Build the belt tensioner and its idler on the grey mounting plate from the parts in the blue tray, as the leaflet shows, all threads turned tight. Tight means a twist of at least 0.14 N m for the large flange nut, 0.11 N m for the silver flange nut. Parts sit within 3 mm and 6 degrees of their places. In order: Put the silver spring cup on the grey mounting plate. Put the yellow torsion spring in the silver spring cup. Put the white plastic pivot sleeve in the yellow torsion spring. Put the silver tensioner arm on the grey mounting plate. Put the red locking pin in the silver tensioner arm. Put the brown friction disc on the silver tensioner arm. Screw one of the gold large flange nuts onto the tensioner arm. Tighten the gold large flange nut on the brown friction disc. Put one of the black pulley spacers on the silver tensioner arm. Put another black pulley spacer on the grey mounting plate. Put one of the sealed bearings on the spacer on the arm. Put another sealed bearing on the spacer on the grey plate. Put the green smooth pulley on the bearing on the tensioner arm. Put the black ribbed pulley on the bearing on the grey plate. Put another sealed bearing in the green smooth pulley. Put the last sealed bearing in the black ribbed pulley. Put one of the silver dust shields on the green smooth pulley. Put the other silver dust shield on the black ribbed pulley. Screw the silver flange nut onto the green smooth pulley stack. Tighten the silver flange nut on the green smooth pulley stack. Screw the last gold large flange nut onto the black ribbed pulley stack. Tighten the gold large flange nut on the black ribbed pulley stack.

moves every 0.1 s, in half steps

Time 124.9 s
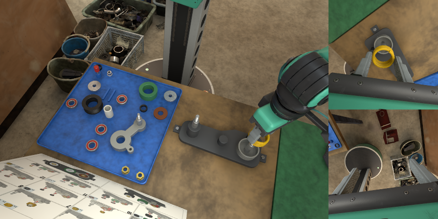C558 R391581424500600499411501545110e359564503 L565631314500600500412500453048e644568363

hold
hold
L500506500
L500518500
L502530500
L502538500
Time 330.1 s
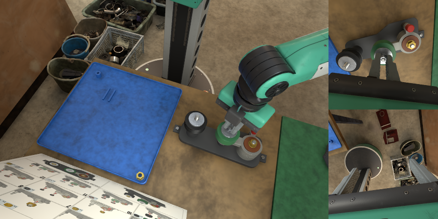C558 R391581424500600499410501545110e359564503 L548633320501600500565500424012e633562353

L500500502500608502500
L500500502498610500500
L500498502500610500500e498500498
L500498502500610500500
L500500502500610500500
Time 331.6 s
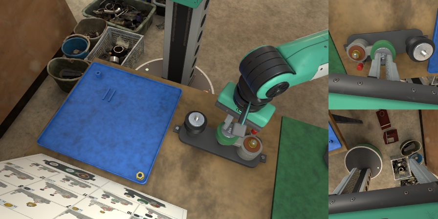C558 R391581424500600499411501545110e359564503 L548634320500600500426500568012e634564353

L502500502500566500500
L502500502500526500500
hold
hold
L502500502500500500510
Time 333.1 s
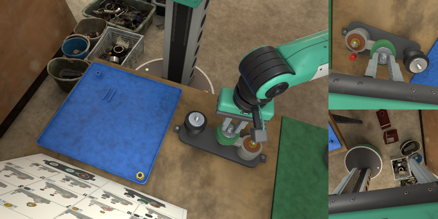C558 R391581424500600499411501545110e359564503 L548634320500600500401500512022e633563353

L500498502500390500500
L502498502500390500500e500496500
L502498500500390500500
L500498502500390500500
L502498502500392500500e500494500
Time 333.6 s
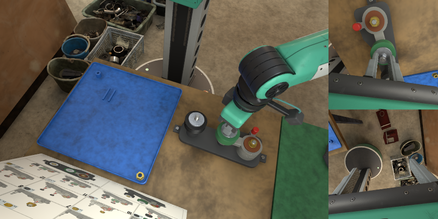C558 R391581424500600499411501545110e359564503 L548634320500600501437501422022e633562353

L502498502498390500500
L500498502498390500500
L500498502500390500500
L502498500500390502500e498496500
L502498500500390502500
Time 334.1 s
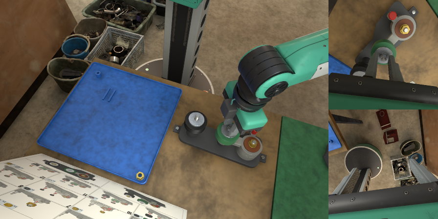C558 R391581424500600499411501545110e359564503 L548633320500600500532500405022e633562353

L502498502500390500500
L502498502500390500500e493494496
L502500502500390500500
L502498502500392500500
L502498502500392500500e495498497
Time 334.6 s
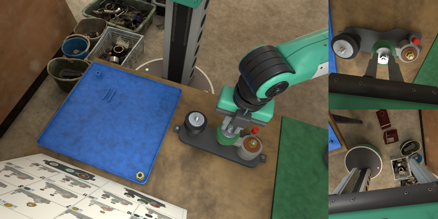C558 R391581424500600499411501545110e359564503 L548634320500600500597500476022e633561353

L502498500500390500500
L500498502500390500500e495492497
L502500502500390500500
L502498502500390500500
L502498502500398500500e493496496
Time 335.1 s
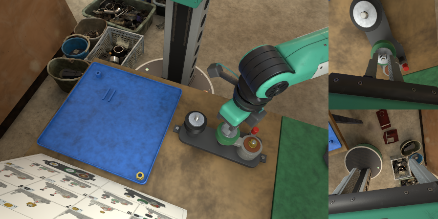C558 R391581424500600499411501545110e359564503 L548633320500600500572500570022e633560353

L500498502500436500500
L500498502500476500500
hold
hold
L502498500500500500478
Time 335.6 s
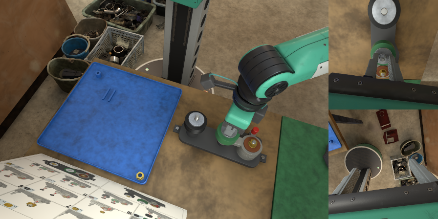C558 R391581424500600499411501545110e359564503 L548633320500600500549500587022e633560353

hold
hold
hold
L502498502500508500500
L502498502500546500500
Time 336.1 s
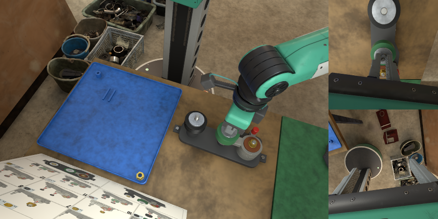C558 R391581424500600499411501545110e359564503 L548633320500600500550500586012e633560353

L502498502500586500500
L502498500500606500500e497502497
L502498500500608500500
L502498500500610500500e500496500
L502498500500610500500
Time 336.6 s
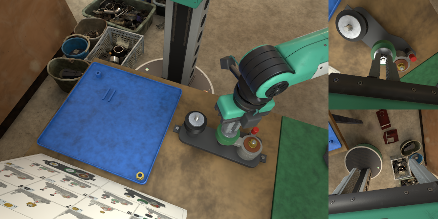C558 R391581424500600499411501545110e359564503 L548633320500600500599500514012e633561353

L502498500500610500500
L502498500500610500500e498502498
L502498500500610500500
L500498500500610500500
L500498500500610500500e498500498
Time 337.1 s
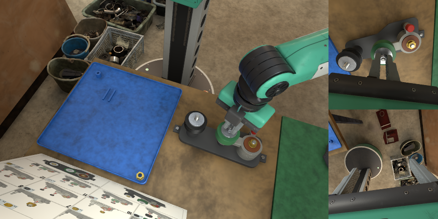C558 R391581424500600499411501545110e359564503 L548633320500600500565500424012e633562353

L500498502500610500500
L500498502500610500500
L500498502500610500500e497500497
L500498502500610502500
L500498502500610500500e497498497
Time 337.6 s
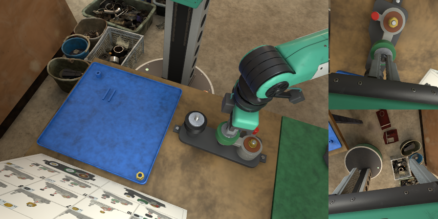C558 R391581424500600499410501545110e359564503 L548634320500600500470500405012e633562353

L502498502500610500500
L500498502500610500500
L500498502500610500500e497502497
L502498502500610500500
L502498502500610500500e495500497
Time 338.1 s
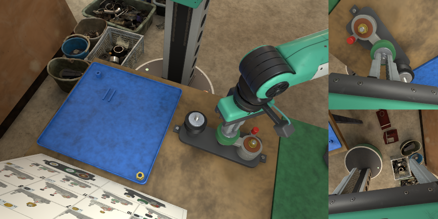C558 R391581424500600499411501545110e359564503 L548634320500600500403500474012e634563353

L502498502500610500500
L502498502500610500500e495498497
L502498502500610500500
L502498502500610498500
L502498502500602498500e493498494
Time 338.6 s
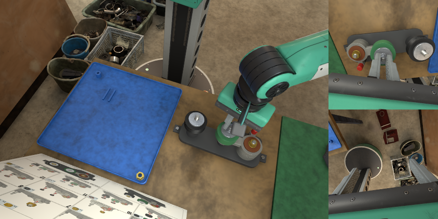C558 R391581424500600499411501545110e359564503 L548634320500600500427500568012e634564353

L502498502500564500500
L502498502500526500500
hold
hold
L502498502500498500510
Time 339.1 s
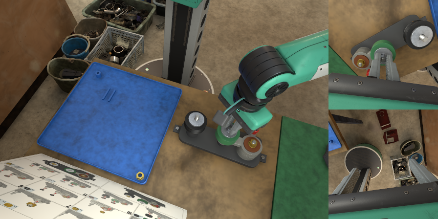C558 R391581424500600499411501545110e359564503 L548634320500600500450500587012e634563353

hold
L502498502500500500500
hold
L500500500500492500500
L500500500500456500500
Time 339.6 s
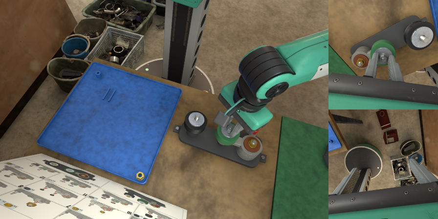C558 R391581424500600499411501545110e359564503 L548634320500600500445500583022e634563353

L502498502500416500500
L502498502500394500500e498494500
L502498502500390500500
L500498500500390500500
L502498502500390500500e495498497
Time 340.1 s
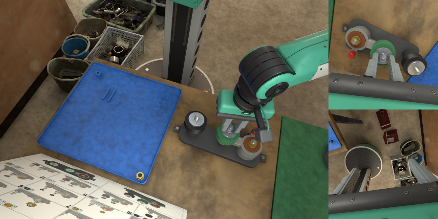C558 R391581424500600499411501545110e359564503 L548634320500600500400500502022e633563353

L502498502500390500500
L502498502500390500500e500494500
L502500502500390500500
L500498500500390500500
L500498500500390502500e498496500
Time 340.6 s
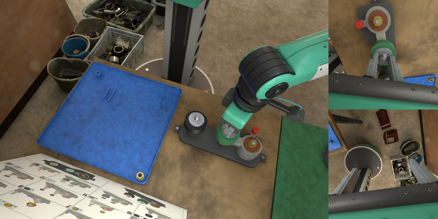C558 R391581424500600499411501545110e359564503 L548634320500600501445501417022e633563353

L500498502500390502500
L502498502500392500500
L502500502500390498500e498494498
L502498502500390500500
L500498502500390500500
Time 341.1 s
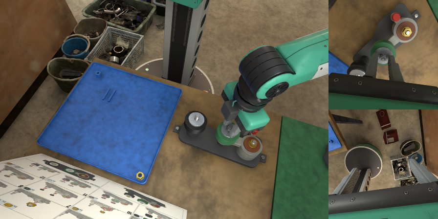C558 R391581424500600499411501545110e359564503 L548634320500600500541500409022e633562353

L502498502500392500500e495498497
L502498502500392500500
L502498502500390500500e495496497
L502500500500390500500
L502498500498390500500e493494496
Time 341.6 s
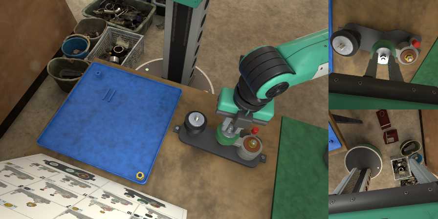C558 R391581424500600499411501545110e359564503 L548634320500600500599500486022e633561353

L502498502500390500500
L500498502500390500500
L502500502500390500500e493496496
L502498502500392500500
L502496502500398500500e496492499
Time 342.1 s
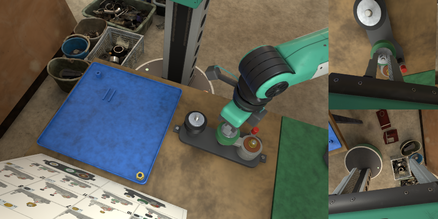C558 R391581424500600499411501545110e359564503 L548634320500600500566500576022e633560353

L502498502500434500500
hold
hold
hold
L500498500500500500478
hold
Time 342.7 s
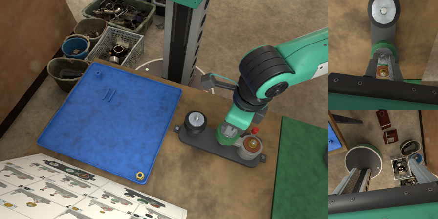C558 R391581424500600499411501545110e359564503 L548634320500600500549500587022e633560353

hold
L502500502
hold
hold
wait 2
L502498502500524500500
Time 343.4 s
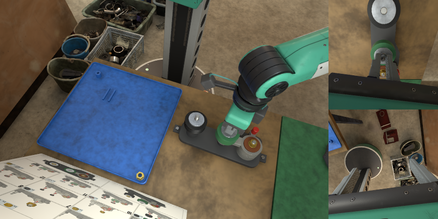C558 R391581424500600499411501545110e359564503 L548634320500600500549500587012e633560353

L502500502500566500500
L502500502500598500500e497500497
L502500502500608500500
L502500502500610500500
L502500502500610500500e497502497
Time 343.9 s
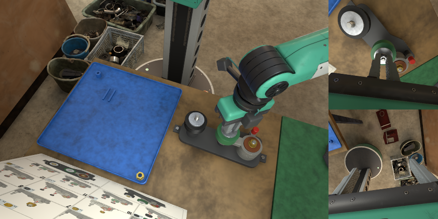C558 R391581424500600499411501545110e359564503 L548634320500600500597500524012e633561353

L502500502500610500500
L502500502500610500500
L502500502500610500500e495500497
L502500502500610500500
L502500502500610500500
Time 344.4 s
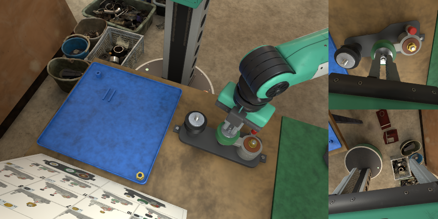C558 R391581424500600499411501545110e359564503 L548634320500600500572500430012e633561353

L502500502500610498500
L502500502500608498500e493498494
L502500502500610500500
L502500502500610500500
L502500502500610500500e495500497
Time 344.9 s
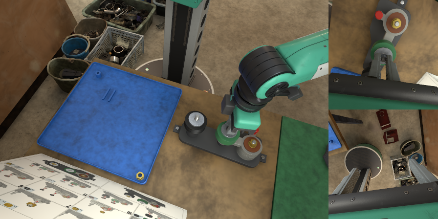C558 R391581424500600499411501545110e359564503 L548634320500600500479500402012e633562353

L502500502500608500500
L502500502500610500500
L502500502500610500500e497500497
L502500502500610500500
L502500502500610500500
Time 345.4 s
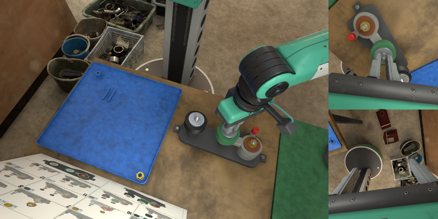C558 R391581424500600499411501545110e359564503 L548634320500600500406500465012e634563353

L502500500500610500500e497500497
L502500502500610500500
L502500502500610500500
L502500502500608500500e497500497
L502500502500608500500
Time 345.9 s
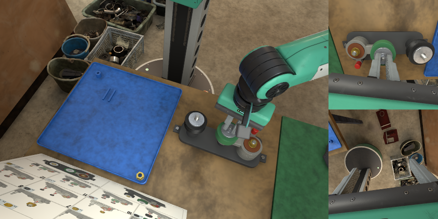C558 R391581424500600499411501545110e359564503 L548634320500600500420500560012e634563353

L502500502500586500500
L502500502500544500500
hold
hold
L502500502500500500510
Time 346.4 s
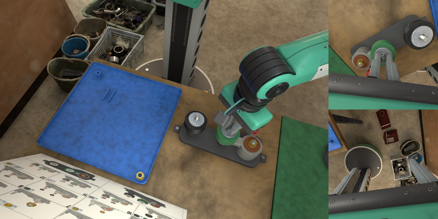C558 R391581424500600499411501545110e359564503 L548634320500600500450500586012e634564353

hold
hold
hold
L500496500500492500500
L500496500500456500500
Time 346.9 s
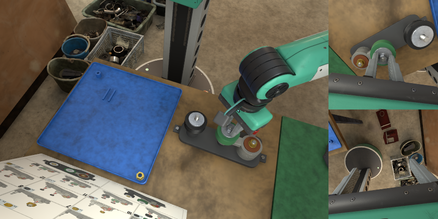C558 R391581424500600499411501545110e359564503 L548634320500600500448499585022e634564353

L500498502500418500500e495492497
L502500502500400500500
L502498502500398500500
L502498502500398500500e498496500
L500498500500396500500
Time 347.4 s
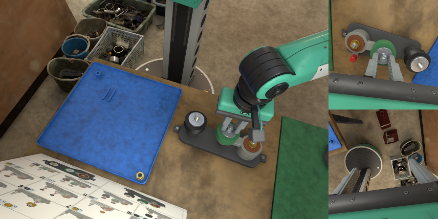C558 R391581424500600499411501545110e359564503 L548634320500600500401500517022e634563353

L500498500500396500500
L502498502500396500500e495496497
L502498502500396500500
L500498502500396500500
L502498502500396500500e500496500
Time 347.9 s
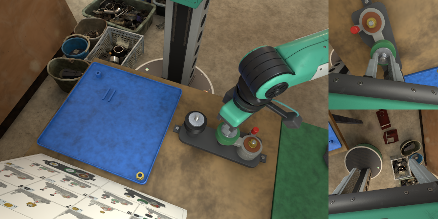C558 R391581424500600499411501545110e359564503 L548634320500600500429500429022e633563353

L502498500500398500500
L500498500500398500500
L502500502500396500500e497498497
L502498502498396500500
L502498502498396500500
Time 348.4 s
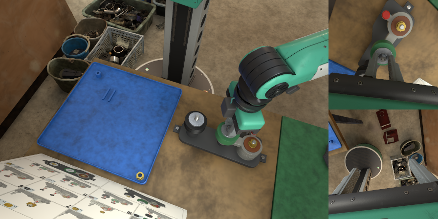C558 R391581424500600499411501545110e359564503 L548634320500600500516500401022e633562353

L502498502500396500500e500494500
L502498502500396502500
L500498502500396500500
L502498502500396500500e495496497
L500498500500396500500
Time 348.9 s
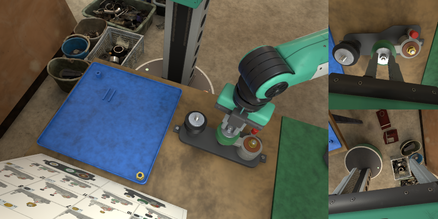C558 R391581424500600499411501545110e359564503 L548634320500600500590500456022e633561353

L502498502500404500500
L502500502500438500500
hold
hold
hold
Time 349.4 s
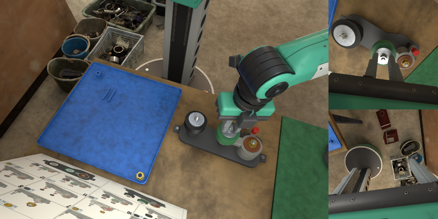C558 R391581424500600499411501545110e359564503 L548634320500600500600500501022e633561353

L502498502500500500478
hold
hold
hold
L502498502500524500500e493494496
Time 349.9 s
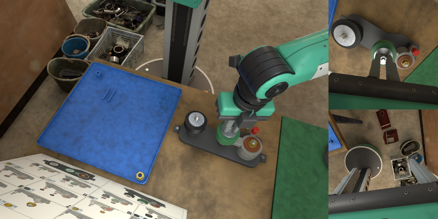C558 R391581424500600499411501545110e359564503 L548634320500600500600500500012e633561353

L502498502500566500500
L502498500500594500500
L502498500500604500500e497500497
L502498500500606500500
L500498500500606500500
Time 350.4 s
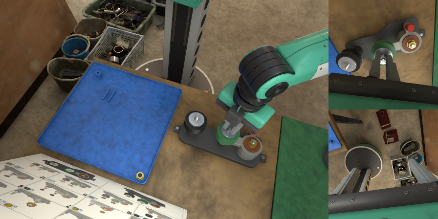C558 R391581424500600499411501545110e359564503 L548634320500600500564500423012e633561353

L502498500500606500500e495500497
L502498500500606500500
L502498500500606500500
L502498500500606500500e497500497
L502498500500606500500
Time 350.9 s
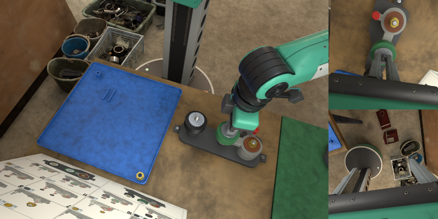C558 R391581424500600499411501545110e359564503 L548634320500600500473500404012e633562353

L502498500500606500500
L502498500500608500500e497502497
L502498500500606500500
L502498500500606500500e495496497
L502498500500606500500
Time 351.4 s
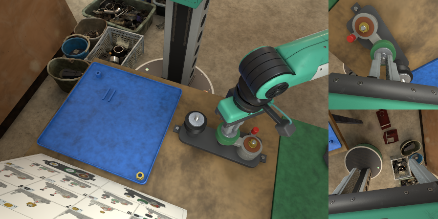C558 R391581424500600499411501545110e359564503 L548634320500600500405500469012e633563353

L502498500500606500500
L502498500500606500500e497500497
L502498500500606500500
L502498500500606500500
L502498500500584500500
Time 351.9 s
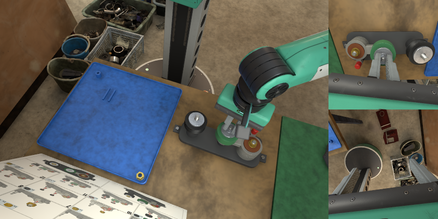C558 R391581424500600499411501545110e359564503 L548634320500600501420500559012e634564353

L502498500500544500500
hold
hold
L502498502498500500510
L502498502498500500509
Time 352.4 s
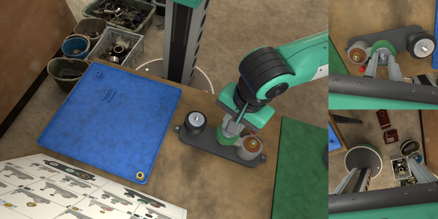C558 R391581424500600499411501545110e359564503 L548634320500600500427500568022e634564353

hold
hold
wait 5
L500482500e496488499
L496468499500498500506
L477462491500492500500
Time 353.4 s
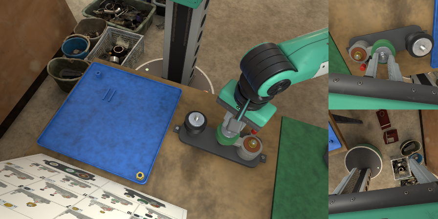C558 R391581424500600499411501545110e359564503 L548631320500600500426500568025e633562353

L453468481500484500500
L425488469500476500500
L406510461500472500500
L401524457500470500500e396482442
L402532460500468502500e395492448
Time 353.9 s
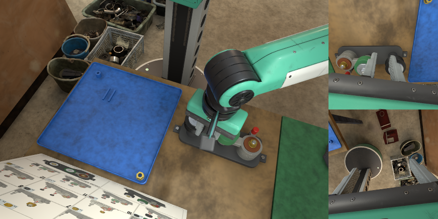C558 R391581424500600499411501545110e359564503 L528630311501600501414500550027e614557341

L404538460500468502500e395502454
L406542461500466502500
L406546461500466502500
L408548461498466502500
L418550463498468502500
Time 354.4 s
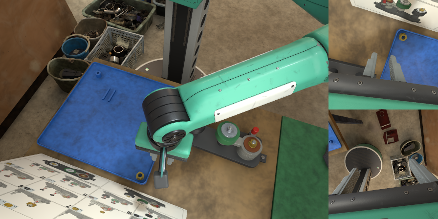C558 R391581424500600499411501545110e359564503 L502641300500600501402500522027e586560331

L429548470500470500500
L451538479500472500500
L474526488498476502500
L493514494498486502500
hold
